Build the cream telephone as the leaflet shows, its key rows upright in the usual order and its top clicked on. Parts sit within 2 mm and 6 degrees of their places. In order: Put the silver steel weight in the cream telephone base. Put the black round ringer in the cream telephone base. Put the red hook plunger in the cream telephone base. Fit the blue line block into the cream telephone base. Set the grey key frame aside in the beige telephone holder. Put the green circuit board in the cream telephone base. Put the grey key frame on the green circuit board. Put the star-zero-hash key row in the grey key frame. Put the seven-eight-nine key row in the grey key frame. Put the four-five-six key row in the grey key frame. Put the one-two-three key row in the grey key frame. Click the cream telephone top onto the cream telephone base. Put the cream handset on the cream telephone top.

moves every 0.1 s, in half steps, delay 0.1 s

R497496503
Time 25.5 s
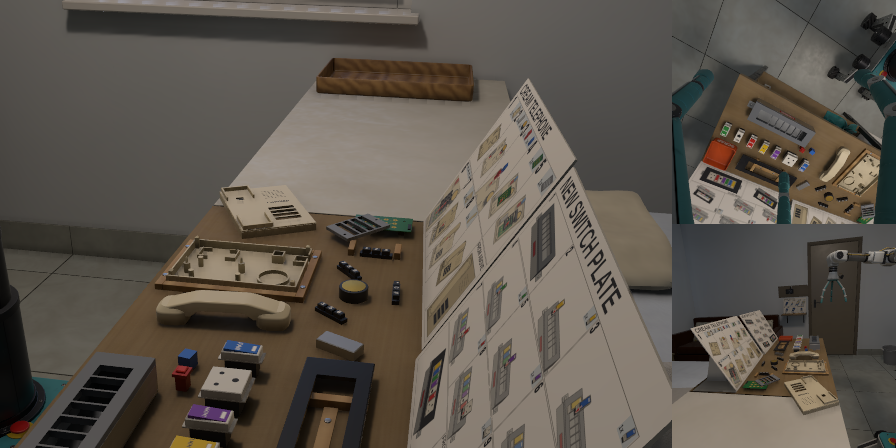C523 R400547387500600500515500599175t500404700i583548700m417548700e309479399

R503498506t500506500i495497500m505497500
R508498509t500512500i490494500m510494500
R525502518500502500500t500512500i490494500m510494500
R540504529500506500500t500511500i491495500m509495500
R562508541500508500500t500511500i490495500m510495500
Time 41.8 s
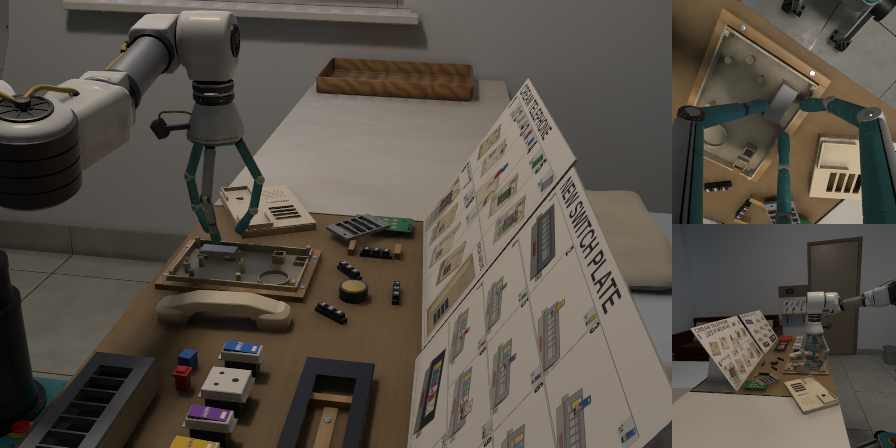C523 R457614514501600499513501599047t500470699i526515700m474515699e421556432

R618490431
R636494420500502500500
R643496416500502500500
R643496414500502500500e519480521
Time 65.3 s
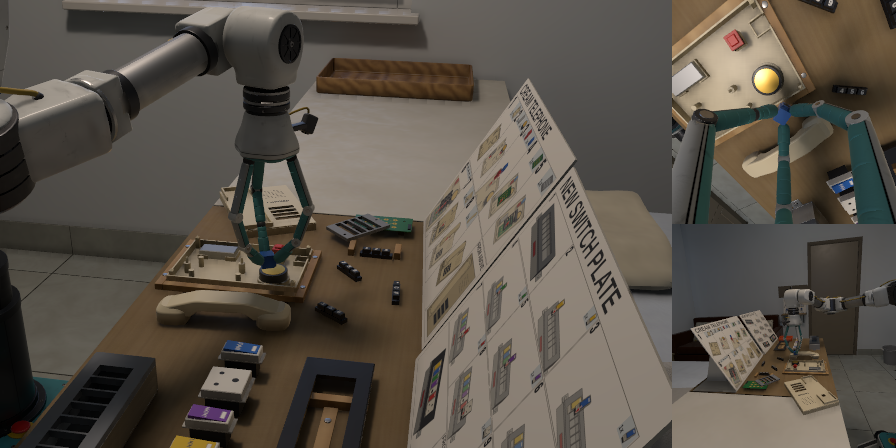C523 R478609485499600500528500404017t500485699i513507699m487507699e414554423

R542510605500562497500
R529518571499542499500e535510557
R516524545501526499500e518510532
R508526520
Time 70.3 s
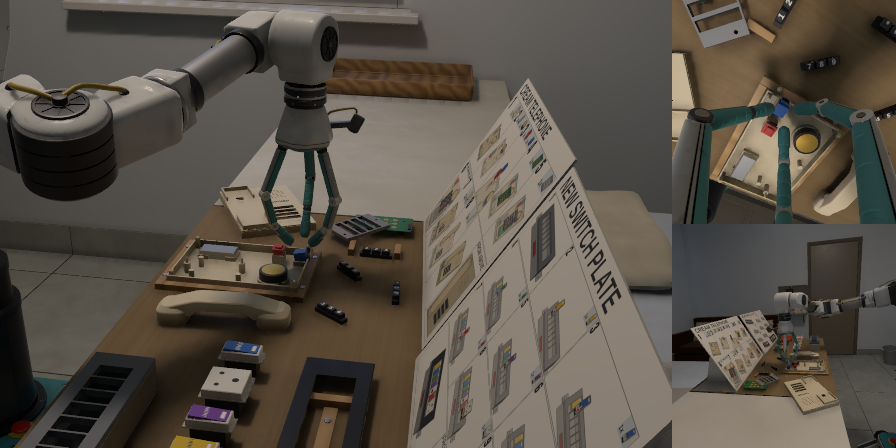C523 R488613506499600499486499401026t500480700i517510699m483510699e427557441

R498504489
R498504489
R498504489
R498504489
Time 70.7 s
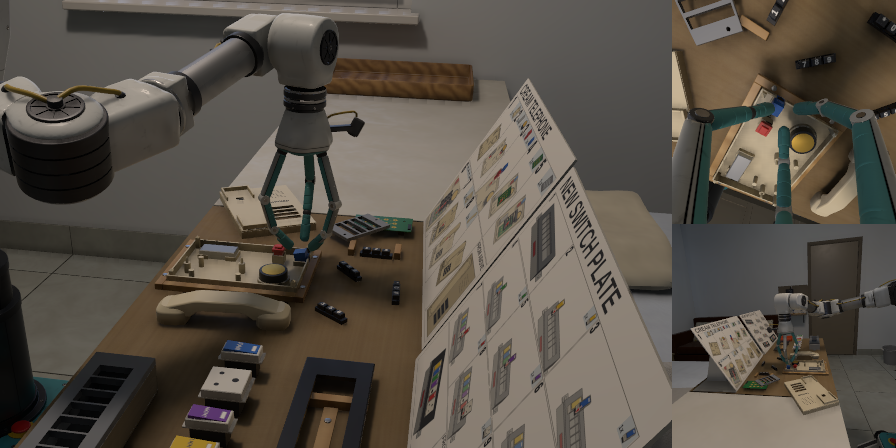C523 R488614504499600499486499401026t500480700i517510699m483510699e426557440

R496504490
R498506491
R497508494
R499508496
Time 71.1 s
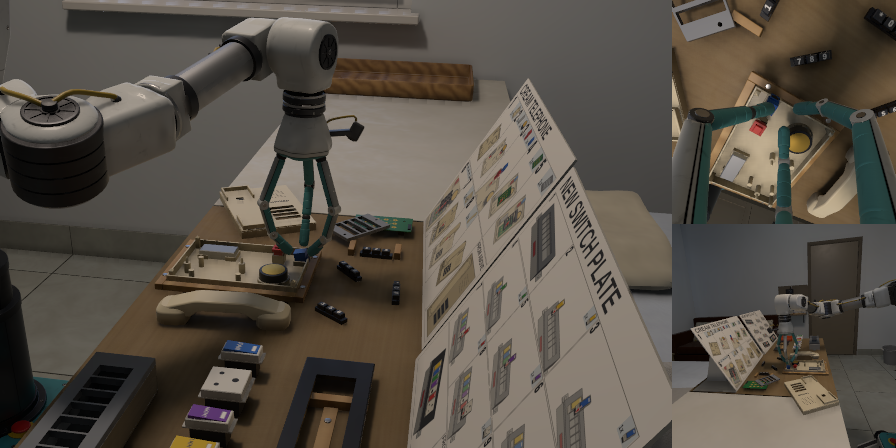C523 R488615502499600499486499401026t500480700i517510699m483510699e425558439

R499508499
R501506499
R501506501
R503508500
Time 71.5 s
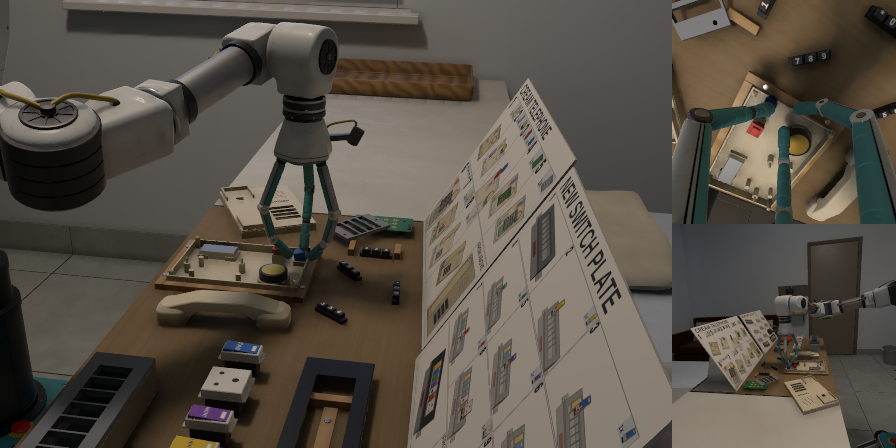C523 R488616502499600499486499401026t500481699i517510699m483510699e425559438

R499498501
hold
hold
hold
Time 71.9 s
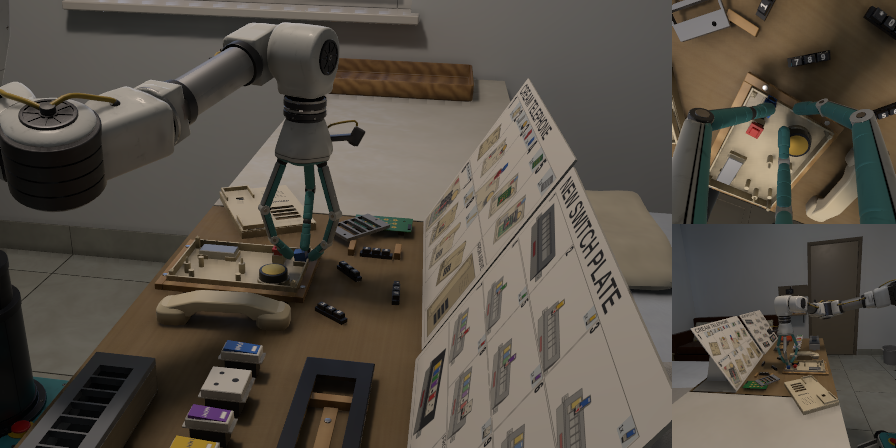C523 R488616502499600500486499401026t500481699i517510699m483510699e425559438

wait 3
R500500503
R500502503
R501502501t500499501
R503504500
R503506500t500498501
R503508500
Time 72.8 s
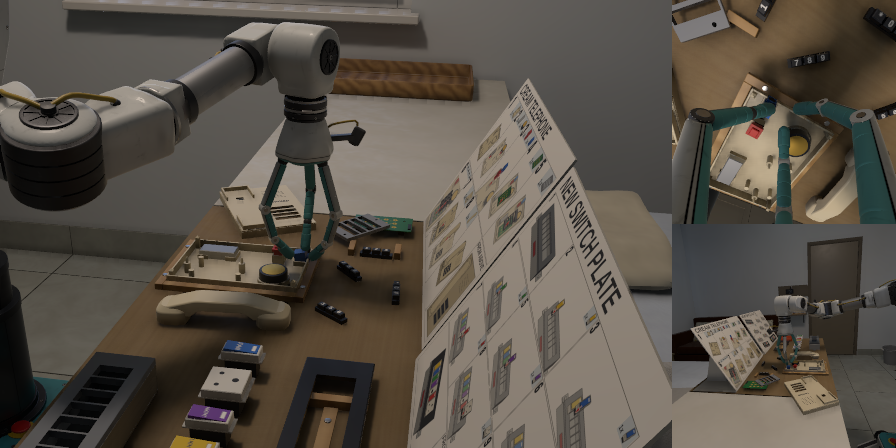C523 R489616502499600500486499401026t500481700i517510699m483510699e425559439

R501508501
Rt500497501
hold
hold
Rt500496501
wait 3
Rt500496502
hold
R499504501t500493502i502501500m498501500
R497498503
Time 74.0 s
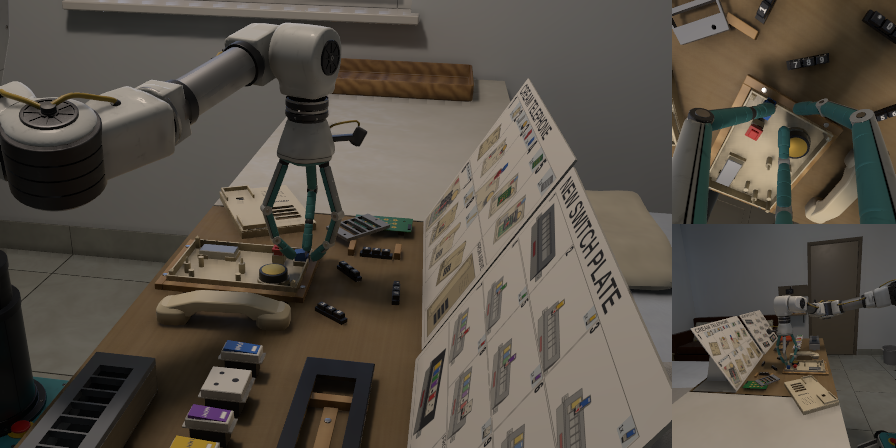C523 R489616502499600500486500401026t500481699i517510699m483510699e425559439

R494490505499500499500t500492501m499501500
R489490515496502490500
R485492522497502479500t500496501
R480496529496502471500t500503500
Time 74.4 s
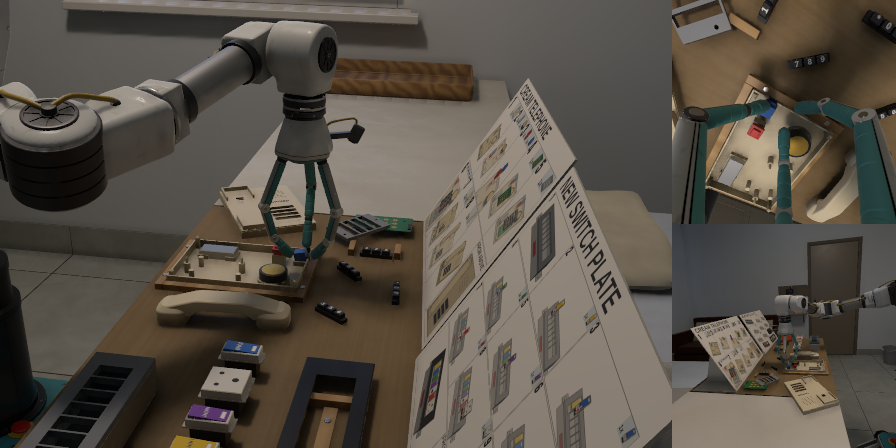C523 R489616503501600499485499401034t500473700i519511699m481511700e425559439

R479500527497502470500t500505499
R485502522498502480500
hold
hold
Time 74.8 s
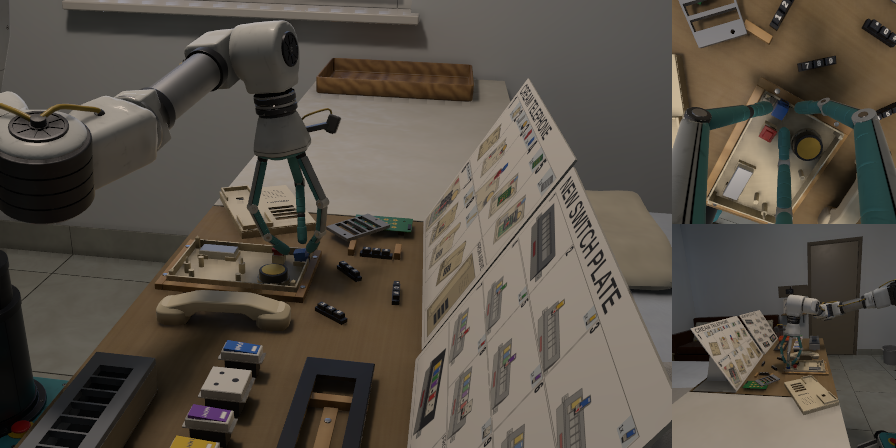C523 R487616506516599497484500401031t500478700i519511699m481511700e422561436

hold
hold
R499504501
R499510501
R499516501
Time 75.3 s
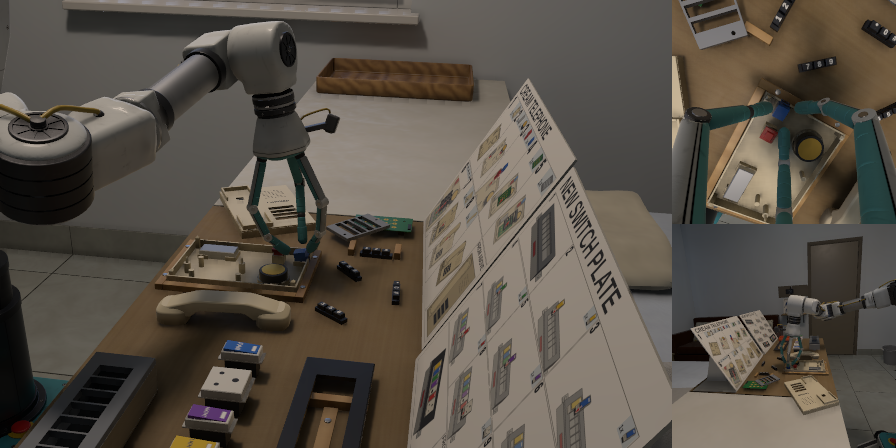C523 R487616506517599497484500401031t500478699i519511699m481511700e422562436

R499516501
R499512501
hold
hold
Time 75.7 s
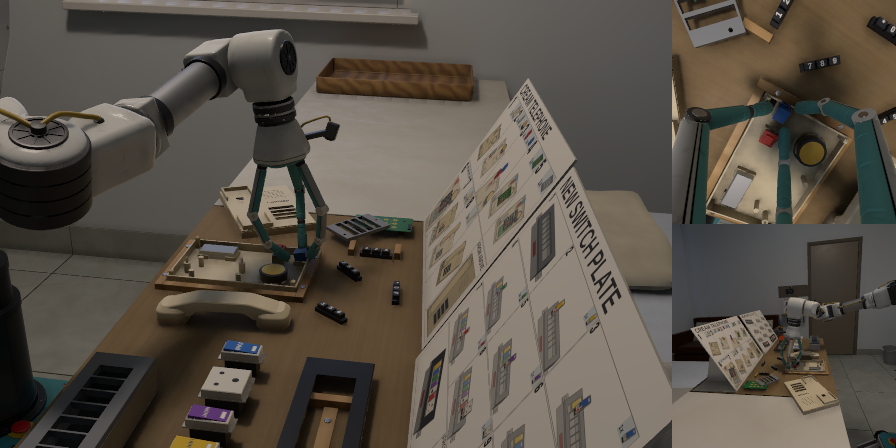C523 R487619506516599497484500401030t500478699i519511699m481511700e421563436

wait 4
R500500503
hold
hold
hold
R499498501t500502500i498499500m502498500
Rt500504500i496498500m504497500
R499498501499500499500t500504500m504497500
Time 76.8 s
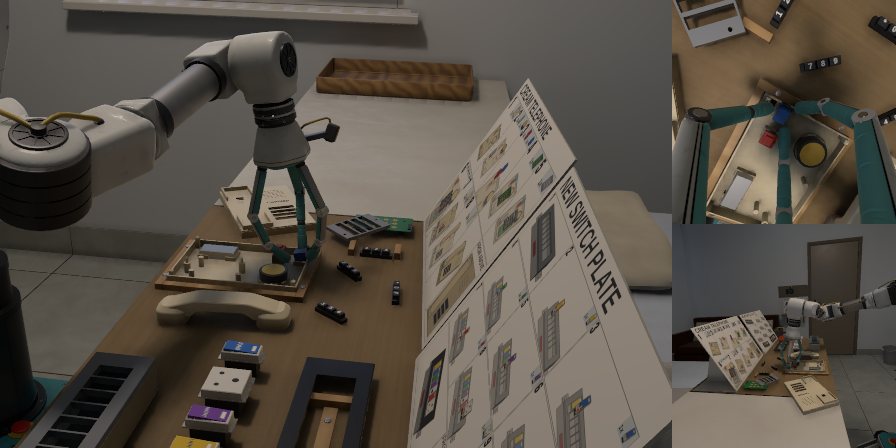C523 R487619506516599497484500401028t500480699i518510699m482510700e421563436

Rt500504500i496498500m504498500
Rt500504500i496498500m504498500
Rt500504500m505498500
Rt500501500i500499500m501499500
Rt500504498i495497498m506496497
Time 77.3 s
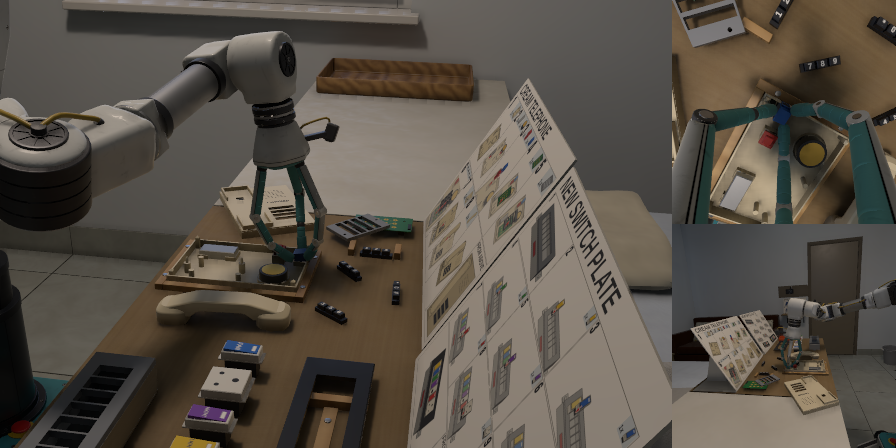C523 R487619506517598497484499401019t500484700i513508700m486508700e421563436

Rt500507498i491495497m509494496
Rt500507498
Rm508495497
hold
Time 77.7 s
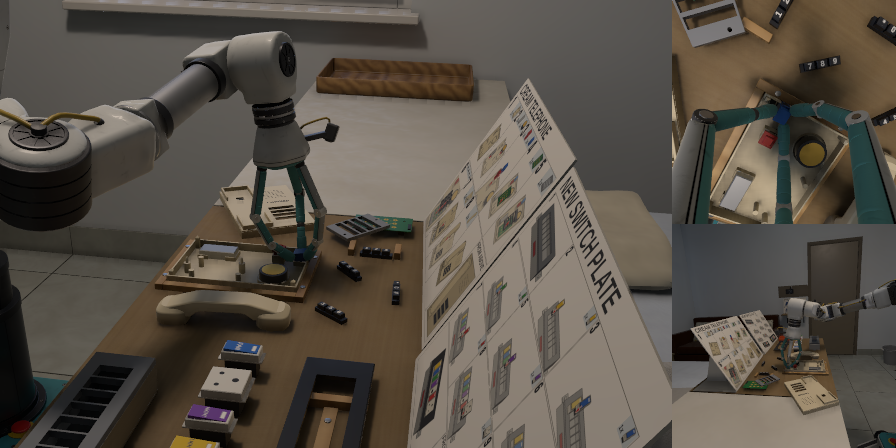C523 R487619506517598497484499401017t500485699i513507699m487507699e421563436

hold
R501494501502500511500i493495497
R506492500503500521500
R511490501506500530500
R511492501504500531500e525478531
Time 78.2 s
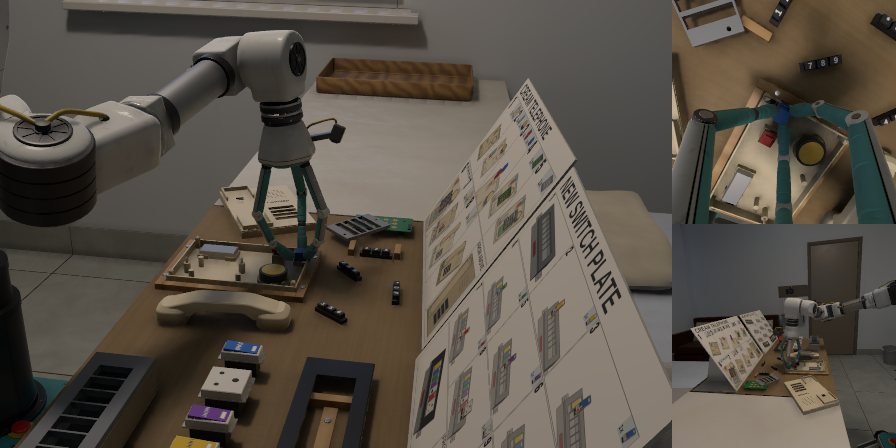C523 R487619506510599498484499401017t500485699i513507699m487507699e422563437

R507494502505500523500
hold
hold
hold
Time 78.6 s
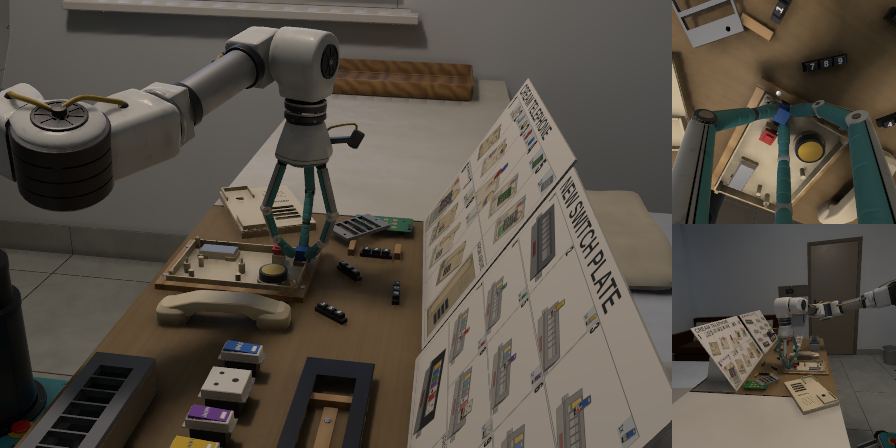C523 R488618506497600500484500401017t500485699i513507699m487507699e426560441

hold
hold
R499500501
R499504501
R499506501
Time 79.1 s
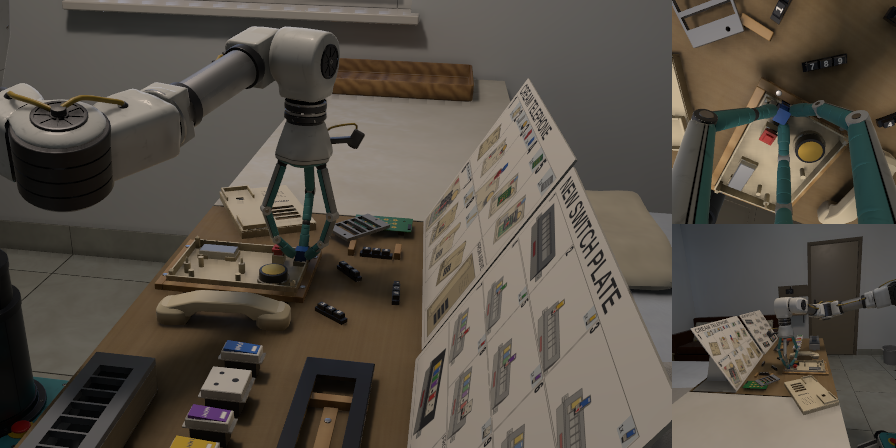C523 R488619506498600500484500401017t500485699i513507699m487507699e426560441

R499506501
R499498501
hold
hold
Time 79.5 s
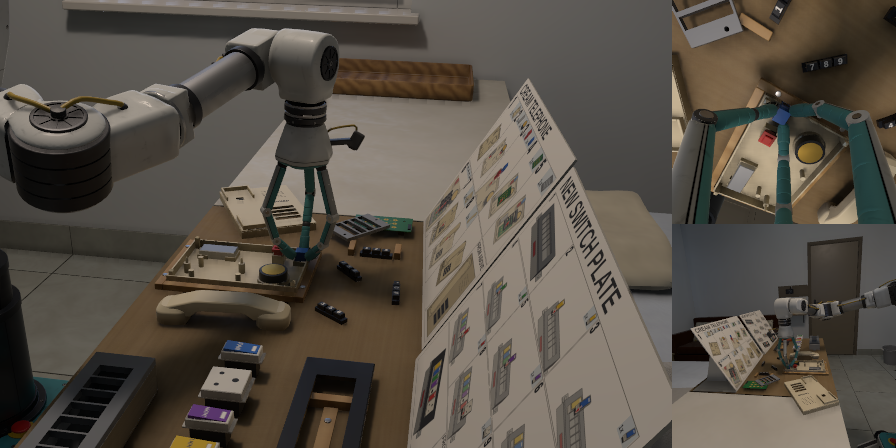C523 R488619506498600500484500401017t500485699i513507698m487507699e426560441

hold
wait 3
R497498503i493497498
R497500503
R497502503
